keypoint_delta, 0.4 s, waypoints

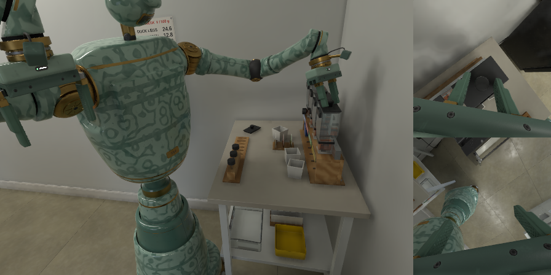R -290 154 410, 0 100 0, -61 0 -79, 110. L 395 304 793, 19 91 -38, -90 0 -44, 42. Base. Camera 610, -5 45 89, 99 10 0

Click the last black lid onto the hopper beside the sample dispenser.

R500500500 L497485507500499499500500499 B500500500
